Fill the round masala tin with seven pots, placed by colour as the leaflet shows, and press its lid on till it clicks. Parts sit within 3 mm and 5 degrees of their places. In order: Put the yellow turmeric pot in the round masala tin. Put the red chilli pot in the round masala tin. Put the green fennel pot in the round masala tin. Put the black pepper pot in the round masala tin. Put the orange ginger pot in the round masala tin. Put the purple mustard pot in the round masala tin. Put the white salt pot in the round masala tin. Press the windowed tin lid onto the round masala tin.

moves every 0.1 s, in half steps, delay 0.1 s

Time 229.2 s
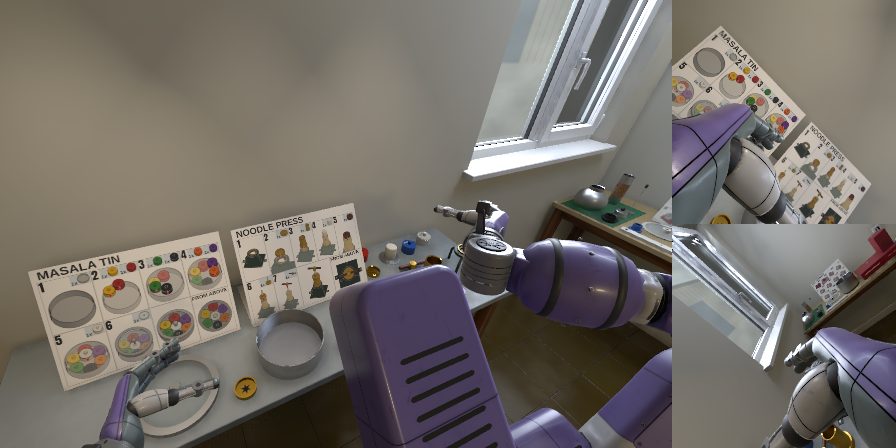C534 R574580392473518595596503527096t515488623i521606624m504606625r487607622e628573308 L449620323562518576578490439096t515512623i521394624m504394625r487393622e433682249

hold
R500496500 L500496500
R501486497e497484490 L500488500e495482482
R501474497e495468487 L502476499e494468471
R501462497e494456485 L501464497e497456472
R502454499500500500500e494450485 L499454498e492448477
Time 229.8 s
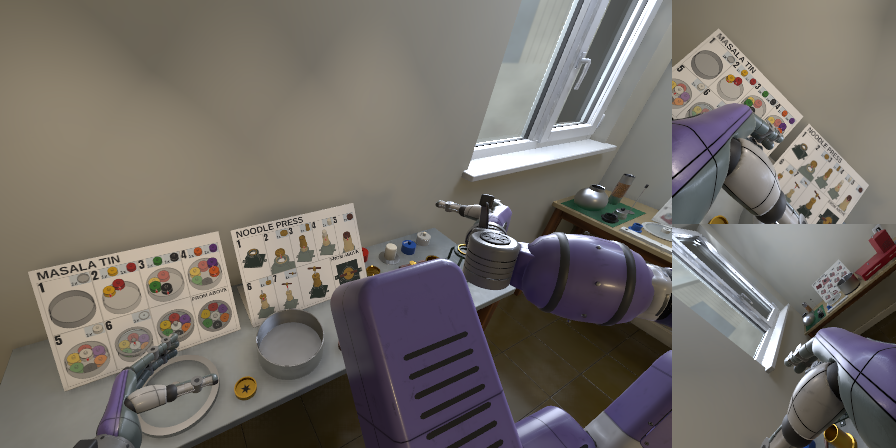C534 R575576392473518595596503527096t515488623i521606624m504606625r487607622e628570307 L449616323562518576578490439096t515512623i521394624m504394625r487393622e432678246

R501444497e493448483 L500444500501500502500e489438479
R501446497e493448486 L500446500e491440482
R501452497503500501500e494448488 L499450498e497448486
R500456500e494450489 L501454497502500499500e501452488
R500456500e495450491 L502454499e502454490
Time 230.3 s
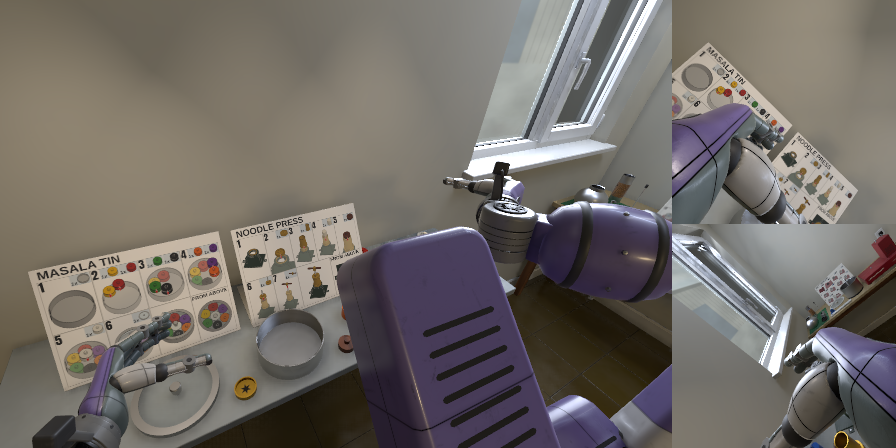C534 R575563391473517595596503527096t515488623i521606624m504606625r487607622e626556303 L449604322562518576578491439096t515512623i521394624m504394625r487393622e430662241

R501456497e495452491 L500458500e502454490
R501456497e496452488 L500456500e502454490
R501456497e494450489 L499456498e503454489
R502458499e495450491 L499458498e506456490
R502456499e494448489 L502458499e508456489
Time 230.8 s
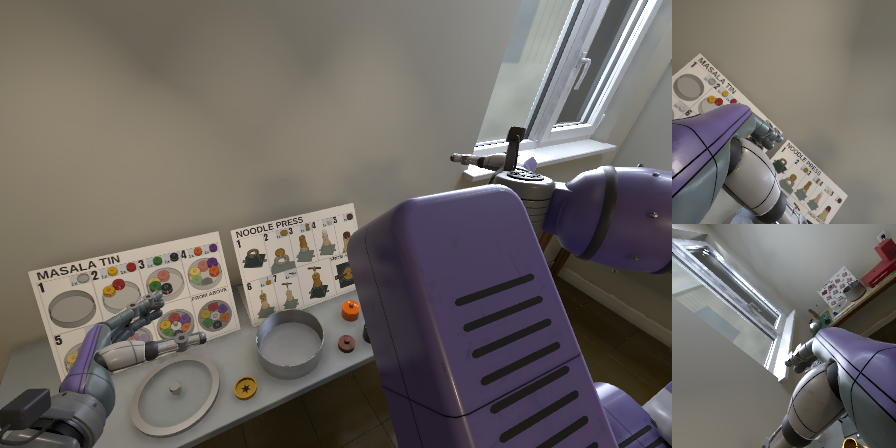C534 R575550391473516595596504527096t515488623i521606624m504606625r487607622e625543300 L449591322562518576578491439096t515512623i521394624m504394625r487393622e430650238

R499454498e494444488 L502454499e507452487
R499456498e492444489 L500456500e509452486
R500458500e492446489 L500458500e509454486
R500462500e492446489 L500462500e510456485
R499466503e492450493 L500466500e512458485
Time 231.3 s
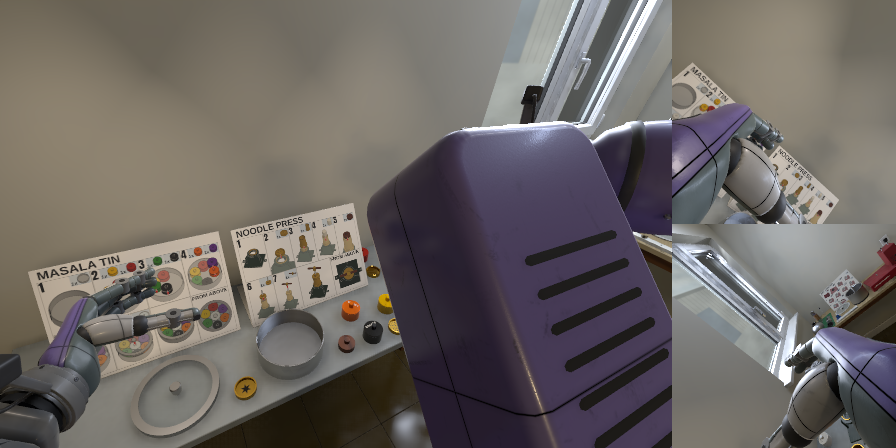C534 R575538391473516595596504527096t515488623i521606624m504606625r487607622e623528297 L450578322562518576578491438096t515512623i521394624m504394625r487393622e432637236

R498476505e494456501 L499474503e516464483
R497486506497500499500e495466507 L498486505e516470483
R496500509 L497500506497500499500e509484486
R497508508497500499500
R499504503
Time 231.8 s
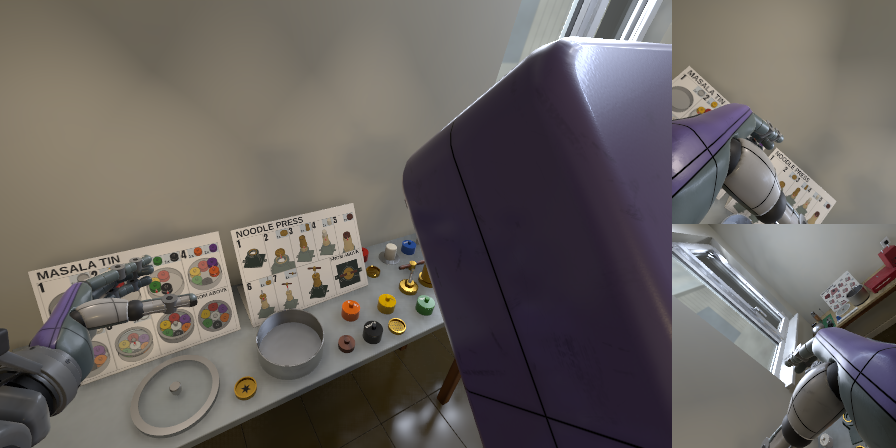C534 R574535393473518595596504527096t515488623i521606624m504606625r487607622e621518297 L449575323562518576578490438096t515512623i521394624m504394625r487393622e436628231

L501492497
hold
hold
B500498503
B500494509
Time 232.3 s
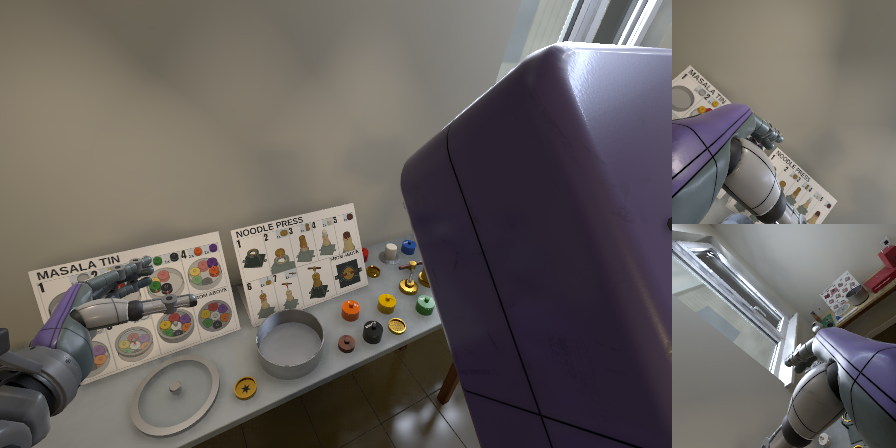C534 R574534393473518595596503527096t515488623i521606624m504606625r487607622e621518298 L449575323562518576578490439096t515512623i521394624m504394625r487393622e435628231

B501490516
B501485523
B502480530
B502476537
B503472543
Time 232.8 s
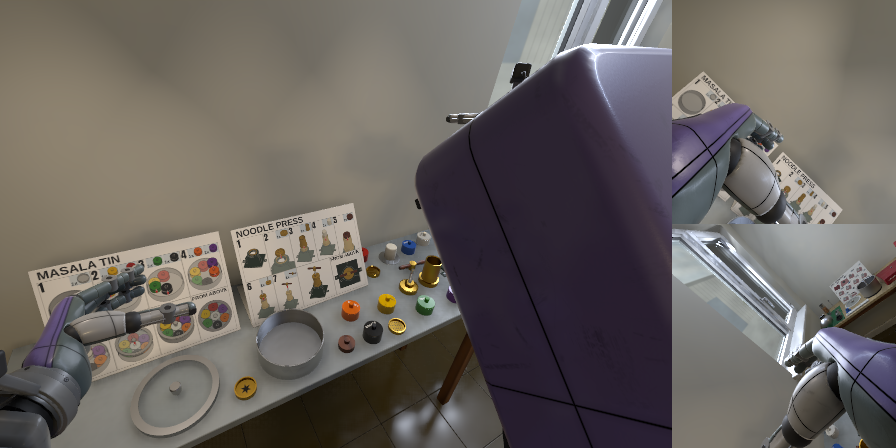C534 R570534397467518593594503533096t515488623i521606624m504606625r487607622e623518305 L449575319557518580582490444096t515512623i521394624m504394625r487393622e442628227

B503469548
B504467551
B504465556
B504463558
L501500502 B504463558
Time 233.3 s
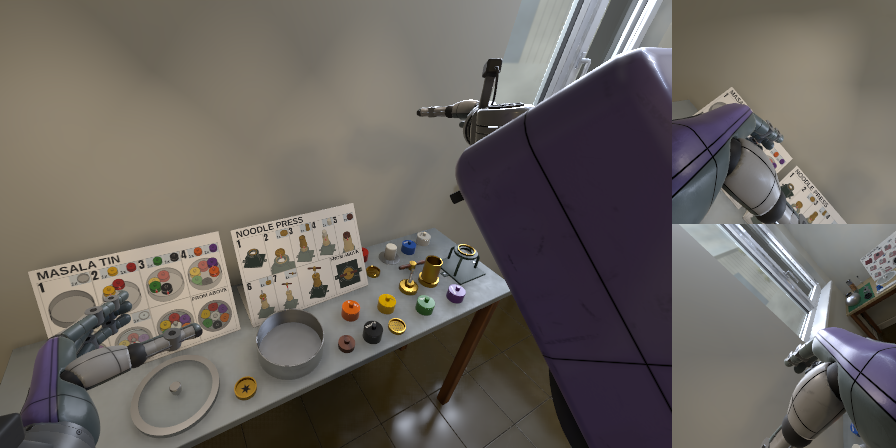C534 R555534408449518584586503551096t515488623i521606624m504606625r487607622e626518327 L453575308540518590592490462096t515512623i521394624m504394625r487393622e462628217

B504462559
B504462559
B504464557
B504465555
B504467551
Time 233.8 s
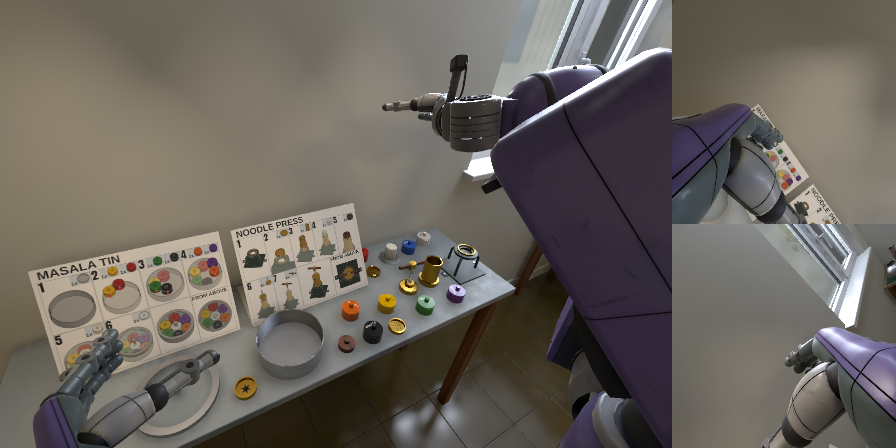C534 R540534416433518572574504567096t515488623i521606624m504606625r487607622e624518352 L459575298521518596598490480096t515512623i521394624m504394625r487393622e488629210

B503469548
B503473542
B502476538
B502481531
B501485524
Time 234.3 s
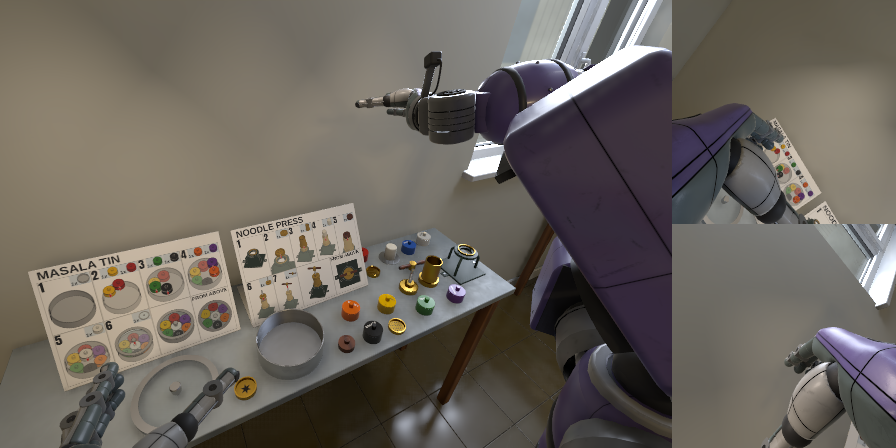C534 R523534421421518559561504579096t515488623i521606624m504606625r487607622e618518372 L465575290504518598599490498096t515512623i521394624m504394625r487393622e508628208

B501489516
B500494509
hold
hold
hold
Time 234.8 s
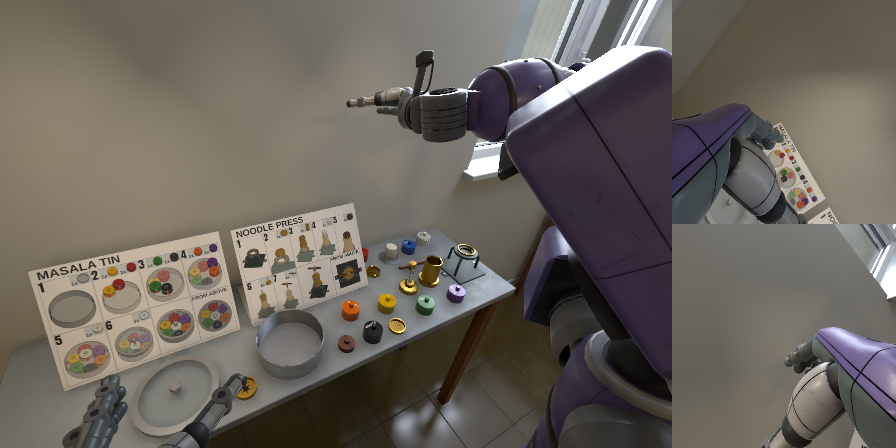C534 R520534422419518556557504582096t515488623i521606624m504606625r487607622e616518378 L467575288499518598599490502096t515512623i521394624m504394625r487393622e515628209

Ri499500500m500495500r500499500
Ri497500500m500471496r500482501
Ri495500500m501446477r501452490
Ri495500500m502447460r502437461
Rm502468455r502456449
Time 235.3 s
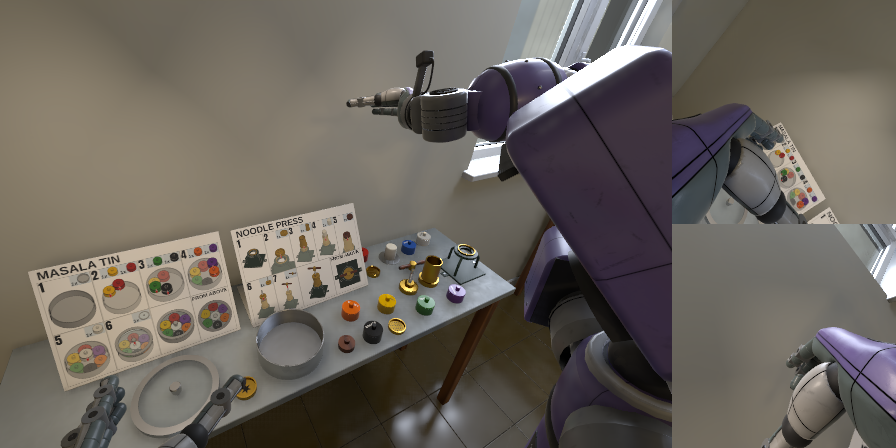C534 R520534422419518556557504582081t515488623i517605624m505563613r488572618e616518378 L467575288500518598599490502096t515512623i521394624m504394625r487393622e515628209

Rr502482461
Rm500499489r501498480
Rm500500496r500500492
Rr500500495
Rm500499499
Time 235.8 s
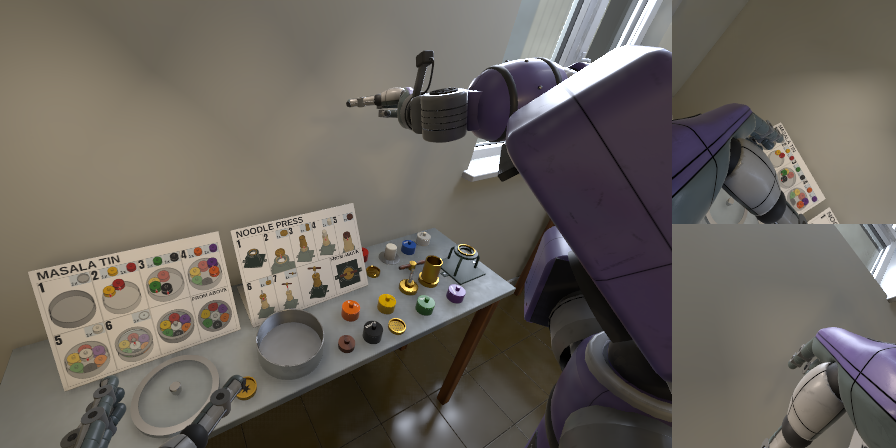C534 R520534422419518556557504582072t515488623i515605624m506544575r490540567e616518378 L467575288499518598599490502096t515512623i521394624m504394625r487393622e515628209

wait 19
R500502500498500501500
R499508503495498503500
R499516507491496505500
R498524510484494508500
R498532513479492511500e516516521
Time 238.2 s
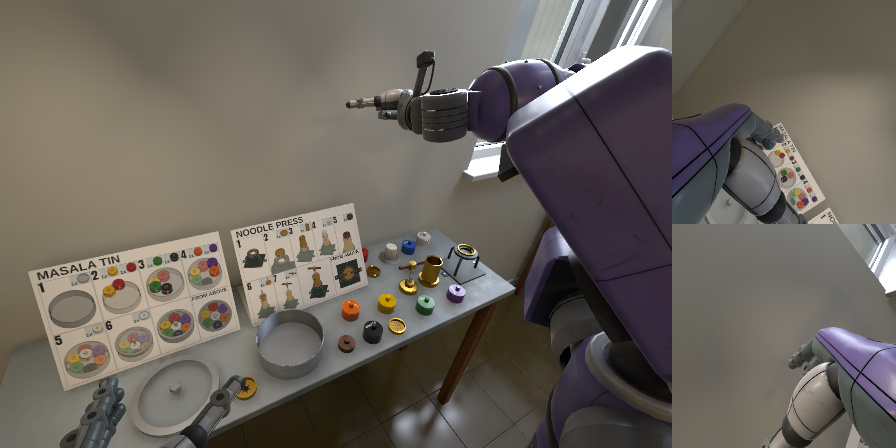C534 R519536422418518554556507583072t515488623i515605624m506543575r490540566e617519379 L467575288499518598599490502096t515512623i521394624m504394625r487393622e515628209

R495540512472488515500e520522526
R494546510466486518500e524530533
R493552508459484521500e527538538
R492554506455484526500e529544542
R489556501450484530500e530552545
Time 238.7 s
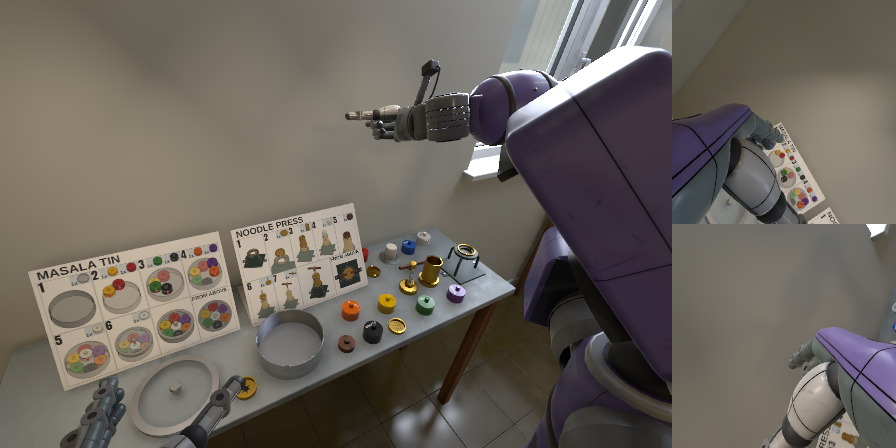C534 R518547424410518539543538582072t515488623i515605624m506543575r490540566e622526387 L467575288500518598599490502096t515512623i521394624m504394625r487393622e515628209

R488558495445482533500e533560546
R487556489439480539500e535568545
R486550482433480544500e536580547
R485544476428482547500e533588546
R488534472425482551500e530596541
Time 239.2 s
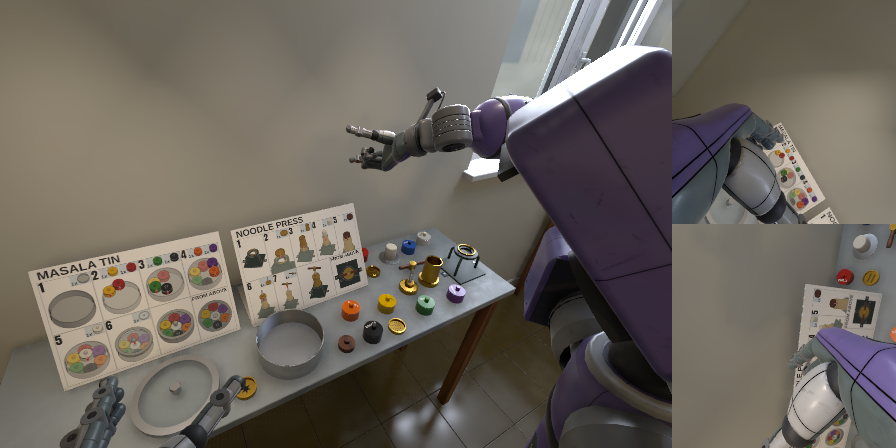C534 R514561421402500518510585552072t515488623i515605624m506543575r490540566e631543399 L467575288500518598599490502096t515512623i521394624m504394625r487393622e515628209

R490522472421482555500e532606535
R496510475417484557500e528610528
R501498479414484561500
R509486486412484564500
R517486498408486566500
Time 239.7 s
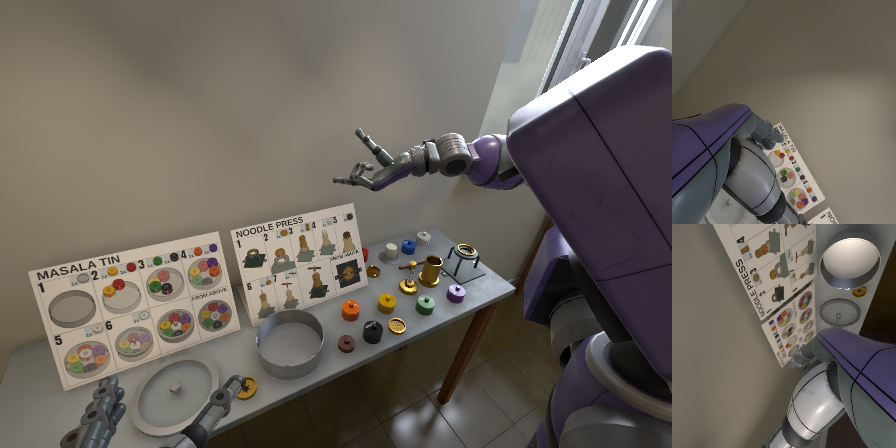C534 R512564415409462518459589480072t515488623i515605624m506543575r490540566e638570408 L467574288499518598599490502096t515512623i521394624m504394625r487393622e515628209

R528482510406488567500e506632495
R537484523406490570500e499638485
R545488535406492570500e491636475
R554502546405492572500e486634464
R561516556406494574500e480628454
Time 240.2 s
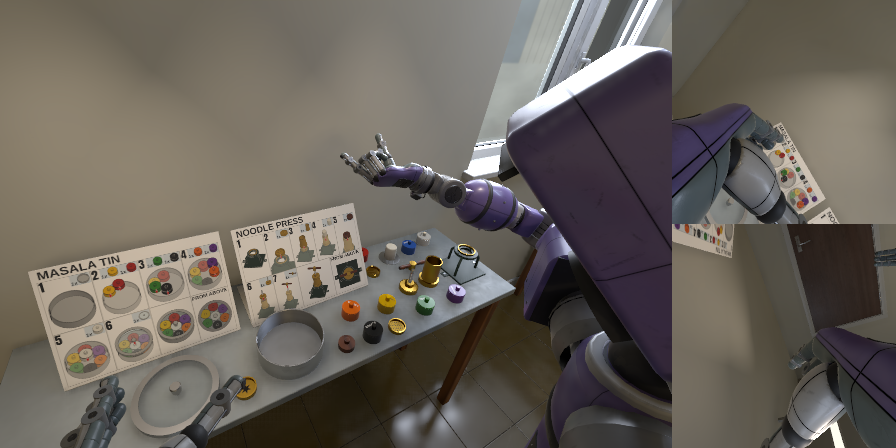C534 R521559420438444555431507428072t515488623i515605624m506543575r490540566e639604406 L467575288500518598599490502096t515512623i521394624m504394625r487393622e515628209

R564534561407498573500e474620446
R567550569406500574500e466614439
R567574569407504573500e460606433
R564592561411510571500e454594429
R561610552413516571500e449584428
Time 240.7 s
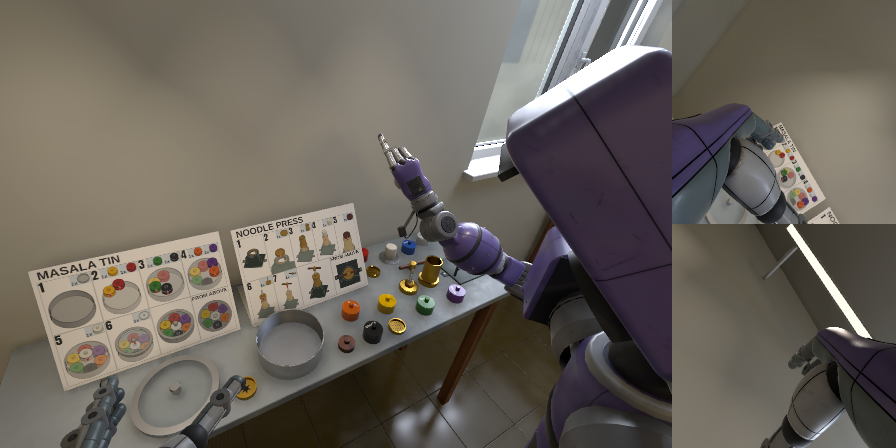C534 R538569437464473589457420458072t515488623i515605624m506543575r490540566e632635391 L467575288500518598599490502096t515512623i521394624m504394625r487393622e515629209

R552628538413518566500e445574425
R541644522414520561500e442564424
R528644501418522554500e441552427
R515642481421520548500e441542430
R503636462425520542500e442534433
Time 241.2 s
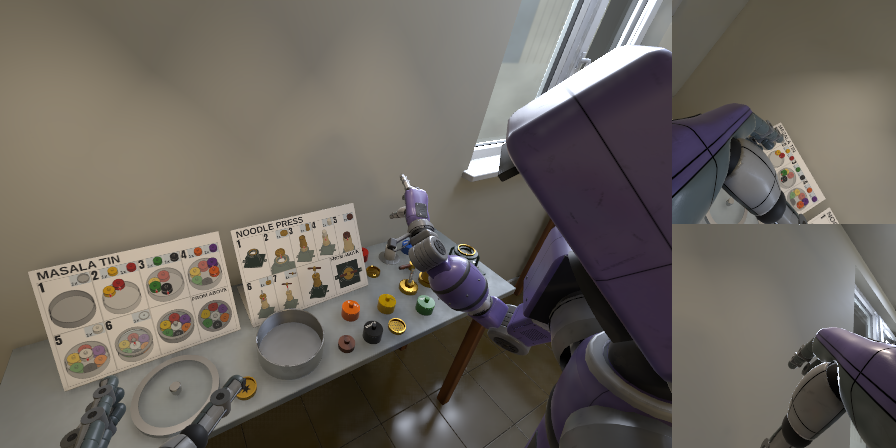C534 R553608447477537590520412542072t515488623i515605624m506543575r490540566e619654371 L467575288499518598599490502096t515512623i521394624m504394625r487393622e515628209

R493626447430518534500e445526438
R484616436434516530500e447520442
R482598431441514524500e453516448
R482582431447512519500e457510452
R480568431452508516500e462506457
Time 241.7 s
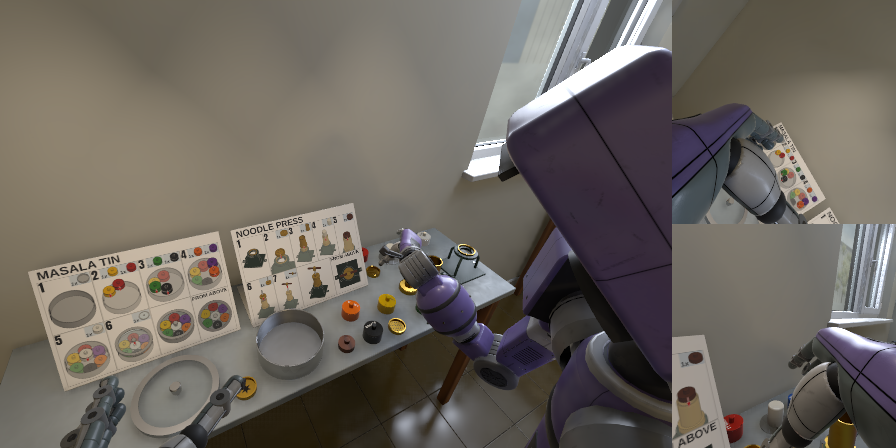C534 R551639434470574561549457576072t515488623i515605624m506543575r490540566e605660355 L467575288499518598599490502096t515512623i521394624m504394625r487393622e515628209

R481552438459506512500e468502465
R483540446467506510500e474502473
R486528460476504506500e480500479
R491520471483502502500e485500485
R495510482489502501500e491500491
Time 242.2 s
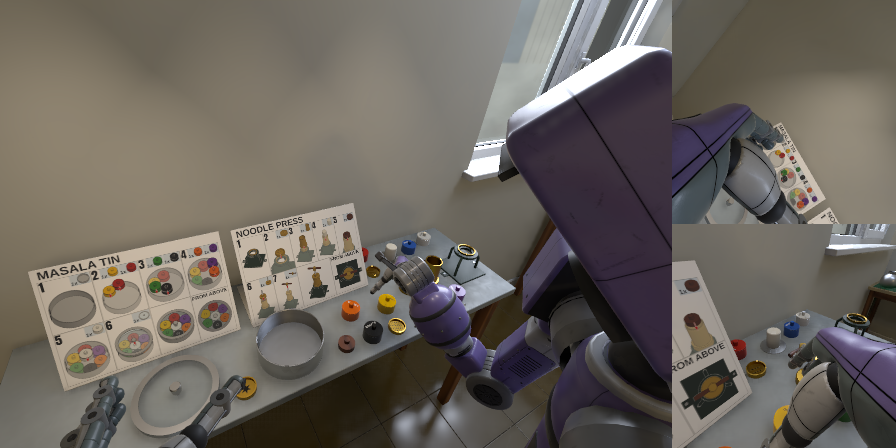C534 R546655415463587532559496581072t515488623i515605624m506543575r490540566e598661346 L467575288499518598599490502096t515512623i521394624m504394625r487393622e515628209

hold
hold
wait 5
R498500501
hold
hold
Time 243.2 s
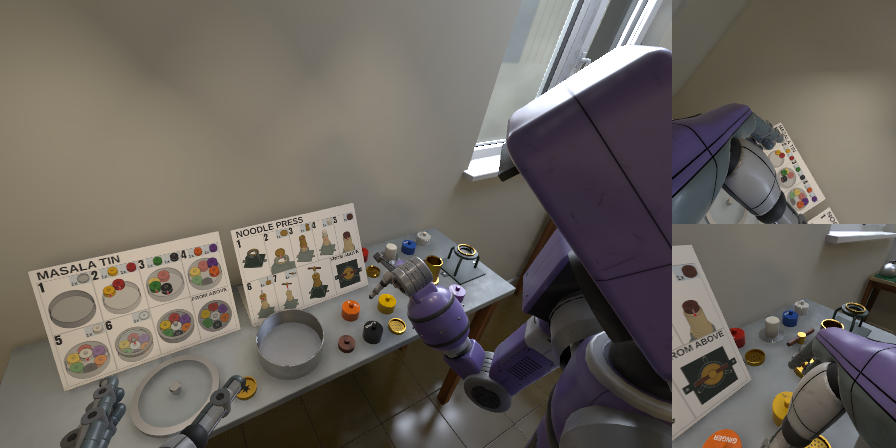C534 R545657413463588528559500581072t515488623i515605624m506543575r490540566e597661345 L467575288499518598599490502096t515512623i521394624m504394625r487393622e515628209

hold
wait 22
R511512508t500504501i500490502
R523526517t500510502i500484502
R534538525500498500500t500511501i500484501e552506504
R538544530501494502500t500513500i500488500e576502521
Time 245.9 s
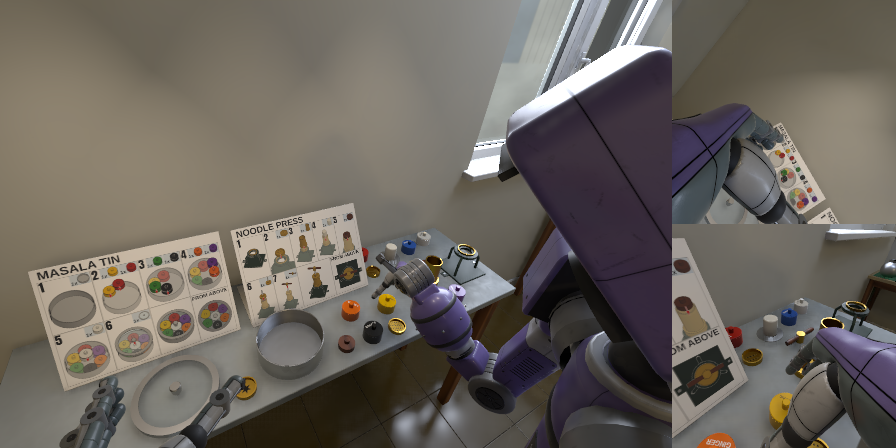C534 R547660415463589528559500581063t515492624i515596626m506543575r490540566e599662344 L467575288499518598599490502096t515512623i521394624m504394625r487393622e515628209

R542550532501494502500t500510500i500489500e593496535
R539548531501494502500t500511500i500488500e589490537
R532544526500494500500t500512500i500488500e568490523
R520538521t500511500i500495500e539492506
R510532515t500510500i500496500
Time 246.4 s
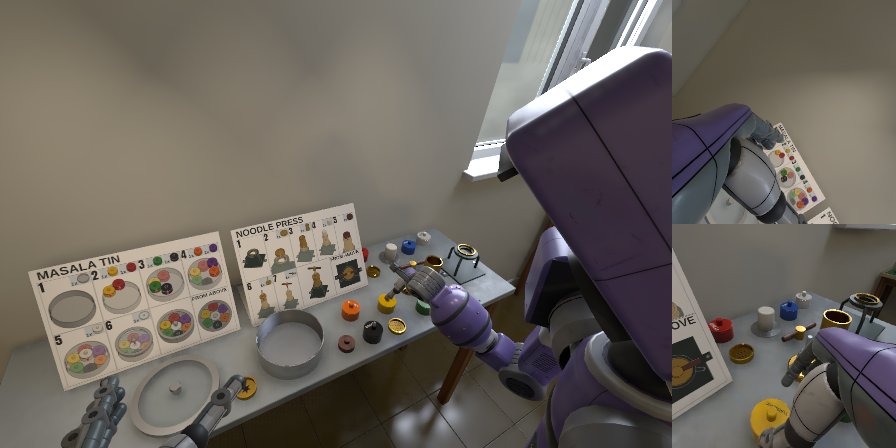C534 R557673423461588526555500584032t515512625i515575626m506543575r490540566e620661351 L467575288500518598599490502096t515512623i521394624m504394625r487393622e515629209

R503528510t500501499i500495499m500500499
R500516504t501511498i502483497m500500497r500500498
Rt500502500i499500500m500501500r500499500
Rt500508499i500496499r500500499
Rt499498501i499508501m500500502r500500501
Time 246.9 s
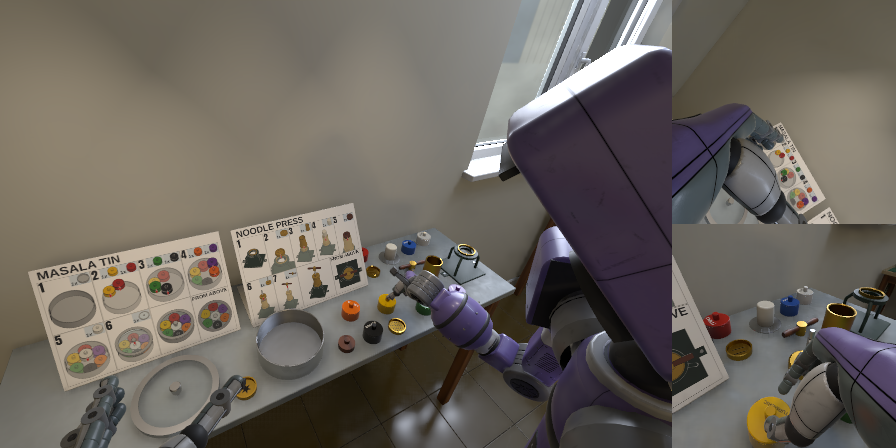C534 R558677425461588526555500584018t516522624i516567625m506544573r490540565e622660351 L467575288500518598599490502096t515512623i521394624m504394625r487393622e515628209

R500504500t499500501i499499501
R495516503t499503501i499499501
R492530506t500505500i500496500
R490530507t500506500i500494500
R494524505t500506500i500494500
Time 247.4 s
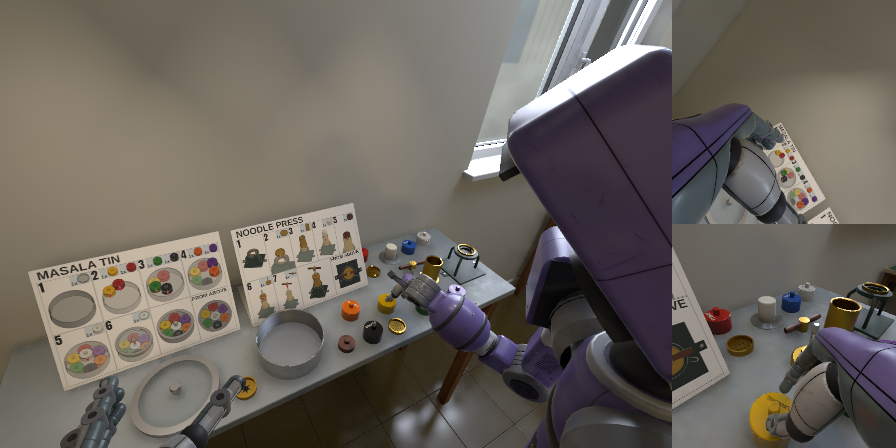C534 R557682426461588526555500584014t515526625i515567625m506543574r490540566e622660350 L467575288499518598599490502096t515512623i521394624m504394625r487393622e515628209

R495516503t500505500i500495500
R496510502t500505500i501494500
Rt500505500i501494500
Rt500505500i501494500
R500500500t500502499i500497499
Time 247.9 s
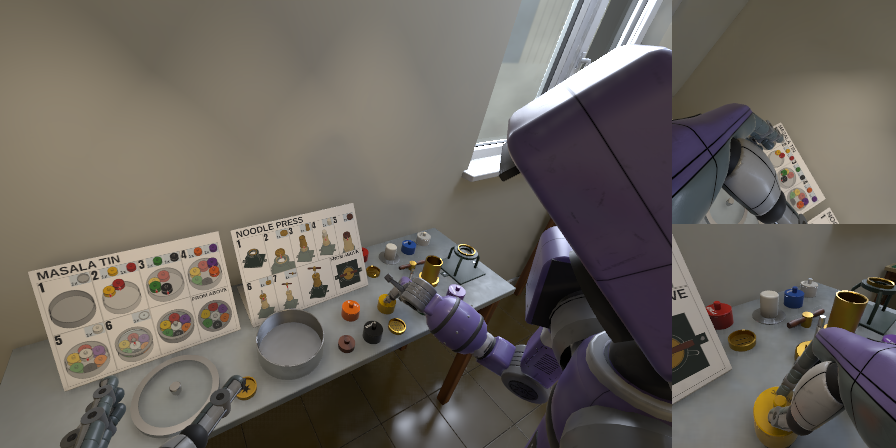C534 R556685426461588526555500584004t515532625i516559626m506543574r490540566e621660350 L467575288499518598599490502096t515512623i521394624m504394625r487393622e515628209

Rt501508497i501492497m500500498r500500499
Rt501513496i502487495m500500497r500500497
R500498500t501515495i502486495
R500486500i502486495m500500497r500500497
R498472501t502515495m500500497r500500497
R496458500500496500500m500500497e498498517
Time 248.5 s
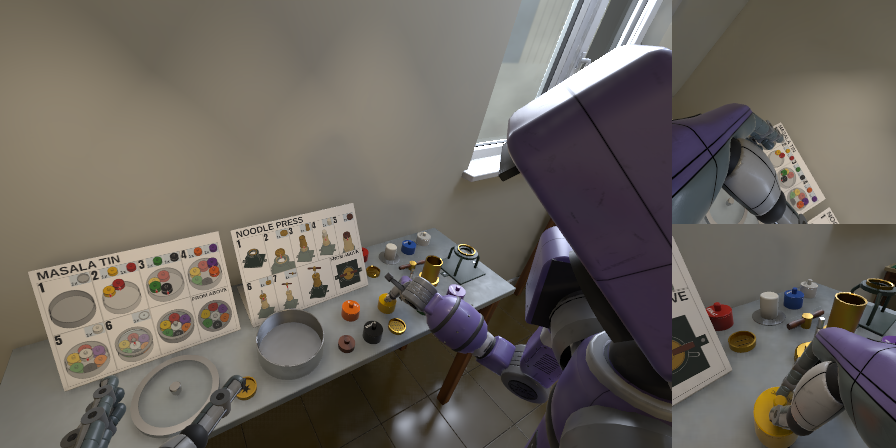C534 R556683426461588526555500584002t515534624i516558626m506544571r490540562e621660350 L467575288499518598599490502096t515512623i521394624m504394625r487393622e515628209

R489448497500494500500i503485495m500500497r500500497e496498522
R474440489500490500500e480498526
R453436484500484500500m500500497r500501497e466498529
R431444475500480500500e452496530
R414454469500476500500m500500497r500501498
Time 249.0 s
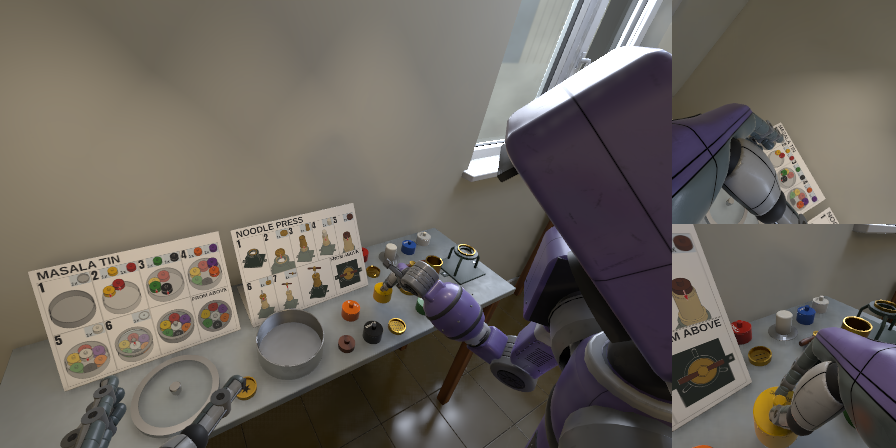C534 R548668424458588522547500588002t515534624i517558626m506544567r490541558e617660356 L467575288499518598599490502096t515512623i521394624m504394625r487393622e515628209

R405470466500474500500
R403482465498474501500i501485494m500501498r500501499
R403490465498474501500
R402494463500472500500
R402498463500472500500t503514496m500501499r500501499e452488516
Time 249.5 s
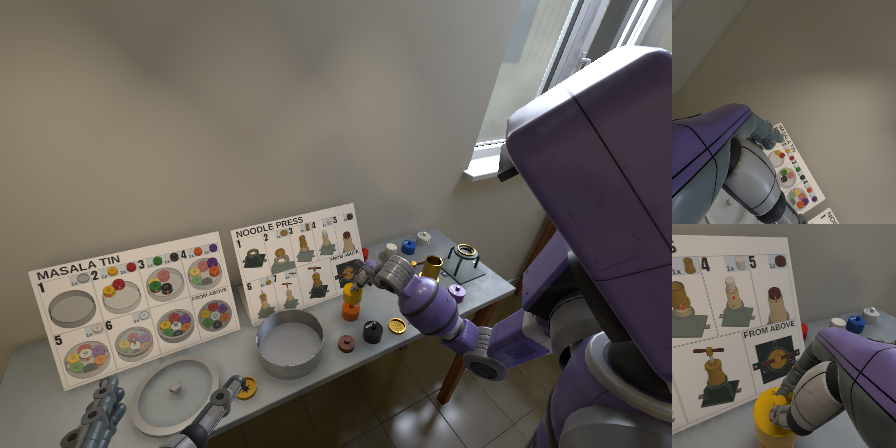C534 R522662414454588512525500597002t515534624i516558626m506545564r490542557e601659360 L467575288499518598599490502096t515512623i521394624m504394625r487393622e515628209

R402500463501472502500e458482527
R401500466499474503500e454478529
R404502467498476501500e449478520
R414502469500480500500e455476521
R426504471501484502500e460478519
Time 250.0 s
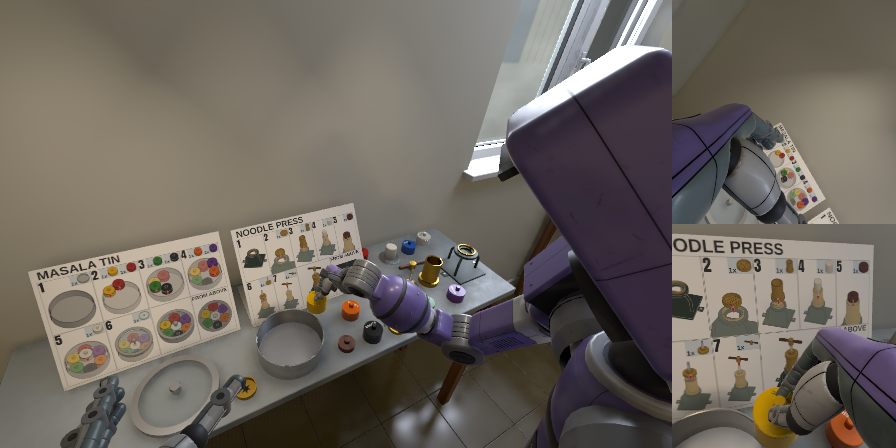C534 R496662404453588500501500600003t516533624i516557626m506546563r490543556e587654365 L467575288499518598599490502096t515512623i521394624m504394625r487393622e515628209

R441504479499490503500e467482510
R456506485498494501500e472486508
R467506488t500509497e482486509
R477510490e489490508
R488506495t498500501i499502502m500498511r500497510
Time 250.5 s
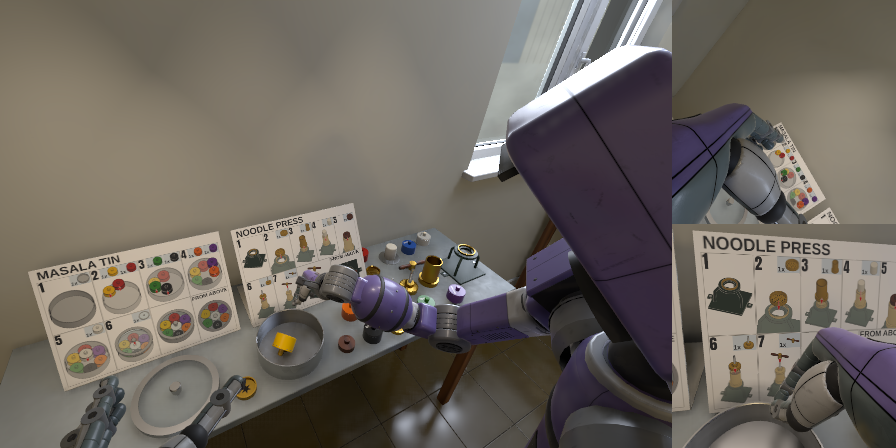C534 R483664399453588498494500600000t517540623i517550623m506546563r490543556e578649369 L467575288499518598599490502096t515512623i521394624m504394625r487393622e515628209

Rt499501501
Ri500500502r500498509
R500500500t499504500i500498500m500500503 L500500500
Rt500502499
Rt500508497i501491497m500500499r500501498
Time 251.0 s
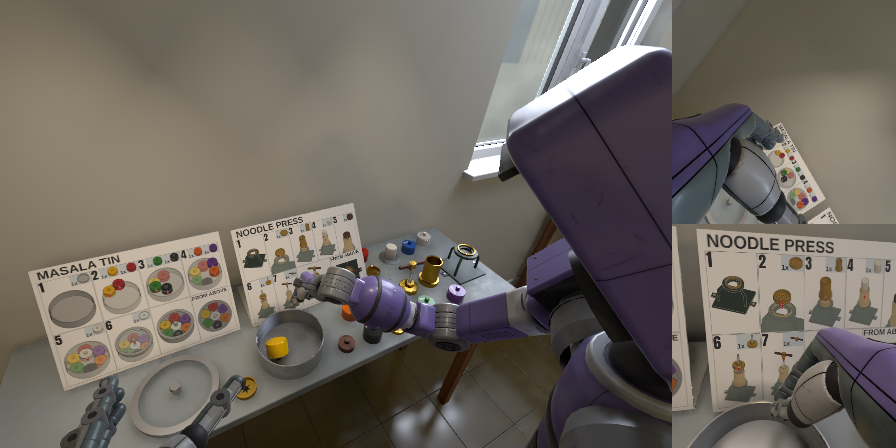C534 R482665399453588497494500600000t515540624i516552626m506543574r490540566e577648369 L467575288499518598599490502096t515512623i521394624m504394625r487393622e515628209

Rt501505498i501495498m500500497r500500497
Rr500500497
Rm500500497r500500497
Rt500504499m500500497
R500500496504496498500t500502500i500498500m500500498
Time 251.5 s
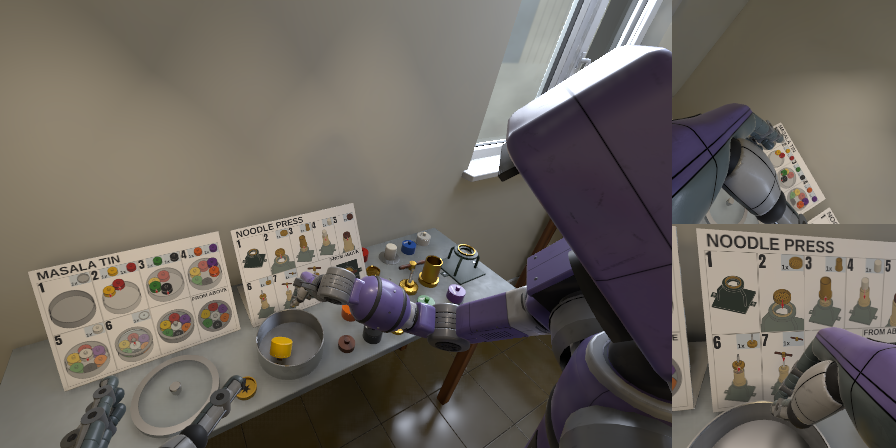C534 R482665399453588497494500600000t515540624i517552625m506543570r490540562e577648369 L467575288499518598599490502096t515512623i521394624m504394625r487393622e515629209

R503500485513486495500t500489501i499511502m500500501r500500501
R505498475521478493500t500472501i499523502m500500504r500500503
R505498475525474491500t500466500i499533499m500500505r500500504
R504500478527472491500t500474499i499528499
R502500478526472493500i499520497r500500502
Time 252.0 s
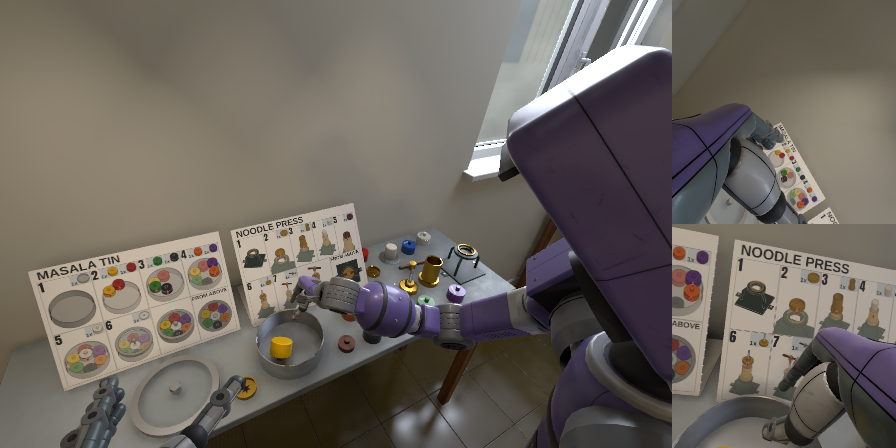C534 R483664394458591504478485596032t515513625i515577628m506543573r490540565e580649370 L467575288500518598599490502096t515512623i521394624m504394625r487393622e515629209

R503500480526474493500i500508498
R503498480525474491500
R503500480525474491500
R503500480523474492500
R504502482523474492500e519492524
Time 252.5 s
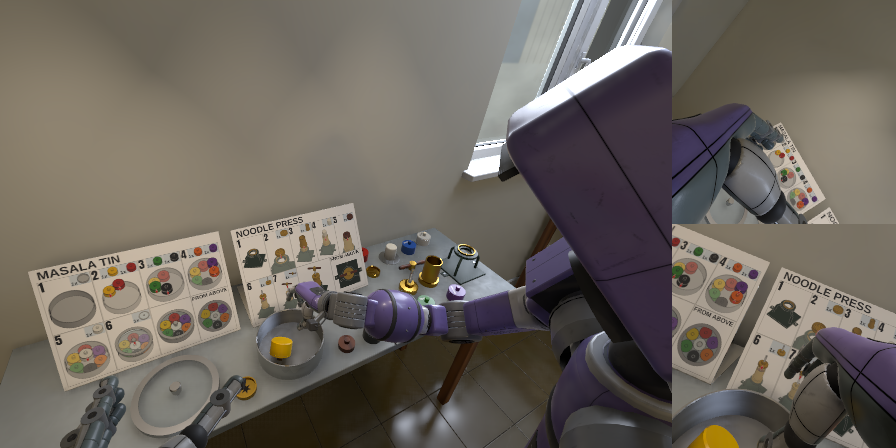C534 R484664389462591516454466582047t515504624i515589625m506543574r490540566e586649374 L467575288500518598599490502096t515512623i521394624m504394625r487393622e515629209

R502498483525474491500
R502498483525472491500
R504500482526472493500
R504502482526474493500
R504502482523474492500
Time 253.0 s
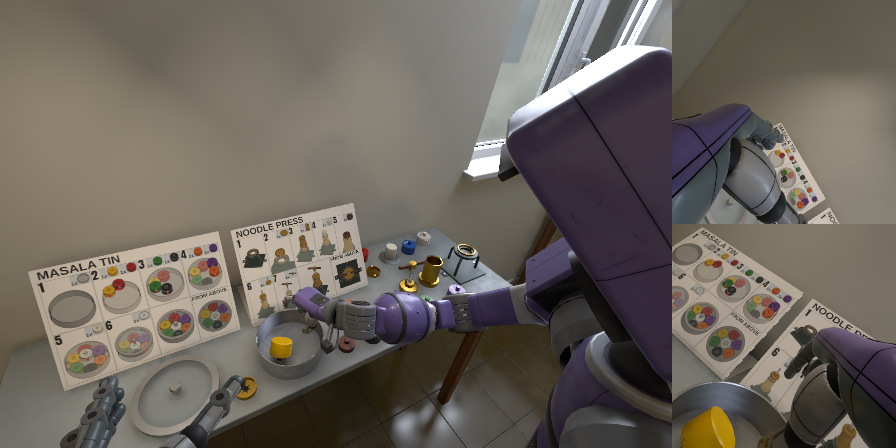C534 R485664385463588529433453558047t515504624i515589625m506543574r490540566e590647380 L467575288500518598599490502096t515512623i521394624m504394625r487393622e515628209

R502500483523474492500
R502500483525474491500
R504500482525474491500
R504502482525472491500
R502504483525472491500e509482525
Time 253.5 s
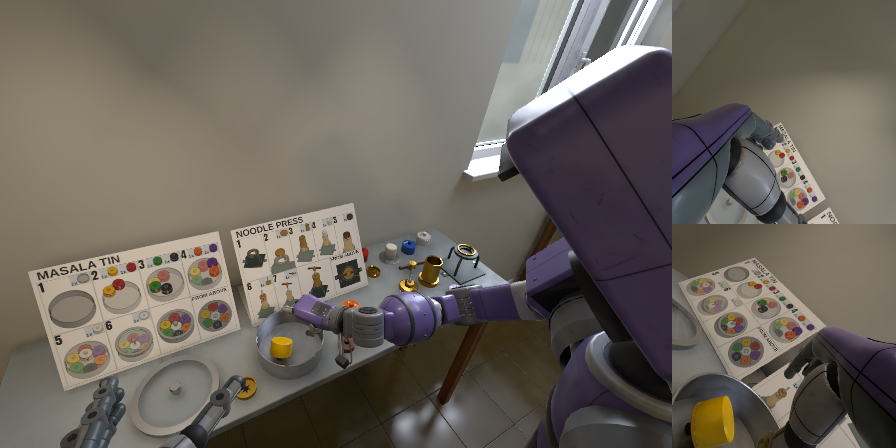C534 R486664381462583540419449528047t515504624i515589625m506543574r490540566e593644384 L467575288500518598599490502096t515512623i521394624m504394625r487393622e515629209

R502504483525474491500e506482524
R502504483523474492500e506484520
R501506481524472494500e507484517
R502512483523474492500
R501514484525474491500
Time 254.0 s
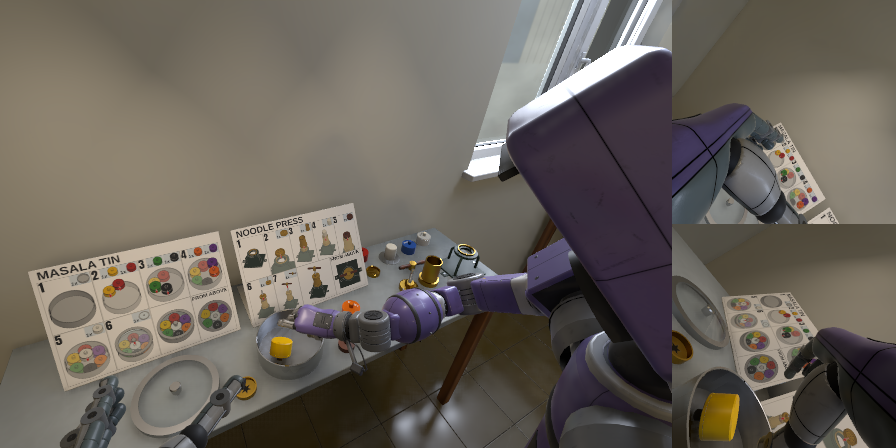C534 R486665377457577547412452498047t515504624i515589625m506543574r490540566e595640390 L467575288499518598599490502096t515512623i521394624m504394625r487393622e515628209

R498516488525474491500
R497520490525474491500
R495526491521476493500
R491532496518480495500
R489534501512486496500
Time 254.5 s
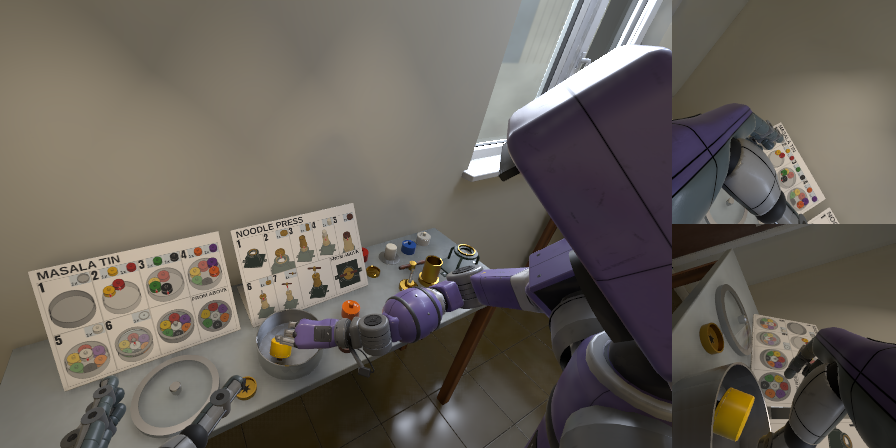C534 R485670374450569553413462468047t515504624i515589625m506543574r490540566e595637393 L467575288499518598599490502096t515512623i521394624m504394625r487393622e515628209

R487532505
R489526506
R495514503
hold
hold
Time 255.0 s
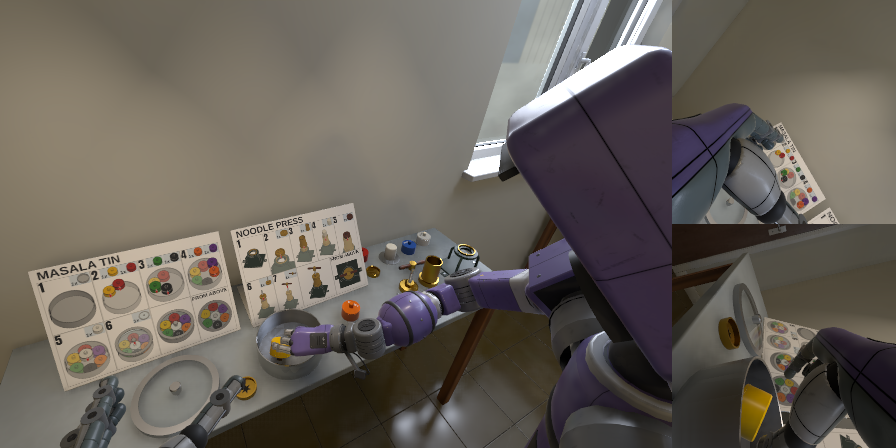C534 R482677374448567554415466460047t515504624i515589625m506543574r490540566e594638392 L467575288499518598599490502096t515512623i521394624m504394625r487393622e515628209

hold
R490516507
R481530515
R478536514
R481530510e484504490
R483528511e485504492
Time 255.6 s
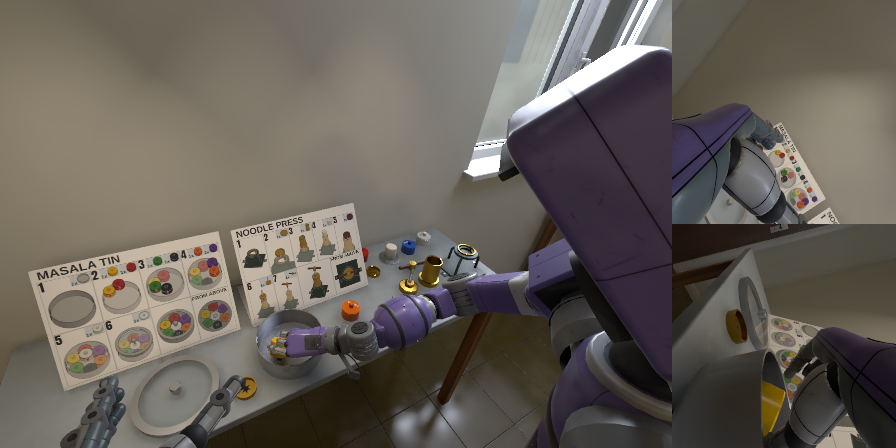C534 R479683377448567554415466461047t515504624i515589625m506543574r490540566e592640389 L467575288499518598599490502096t515512623i521394624m504394625r487393622e515628209

R485524510e488506490
R490522507e492508489
R491516505e493506490
R493512504e495504491
R496512505e497504495
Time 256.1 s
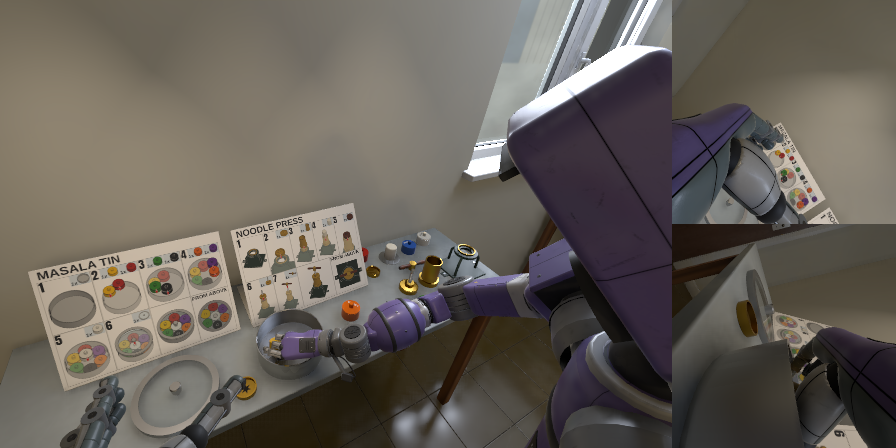C534 R476688379448567554415466460047t515504624i515589625m506543574r490540566e589641387 L467575288499518598599490502096t515512623i521394624m504394625r487393622e515628209

Re499502498
hold
hold
hold
Rt500505500i500497500
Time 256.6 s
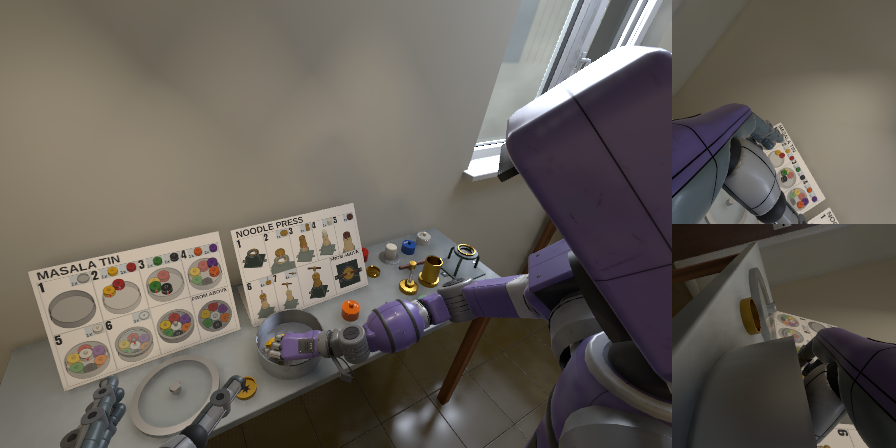C534 R475689379448567554415466460047t515504624i515589625m506543574r490540566e589642386 L467575288499518598599490502096t515512623i521394624m504394625r487393622e515629209

Rt500511500i500491500
Rt500513500i500488500
Rt500501500i500498500
Rt500503500i500496500m500500498r500500498
Rt501508500i501492500m500500497r500500497
